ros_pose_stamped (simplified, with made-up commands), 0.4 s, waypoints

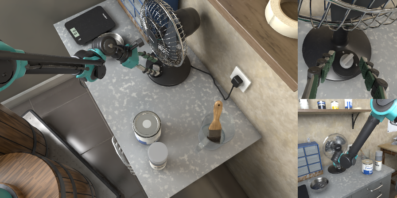R 226 755 66, 49 53 -70, 73 -68 0, 58. Camera 598 335 987, -28 28 -92, 76 65 -3
pose: {position: {x: 0.2265, y: 0.7552, z: 0.0660}, orientation: {x: -0.844, y: -0.369, z: -0.358, w: 0.155}}
gripper: {position: 0.0576}

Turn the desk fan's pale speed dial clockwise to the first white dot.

pose: {position: {x: 0.2022, y: 0.7287, z: 0.1077}, orientation: {x: -0.844, y: -0.369, z: -0.358, w: 0.155}}
gripper: {position: 0.0846}
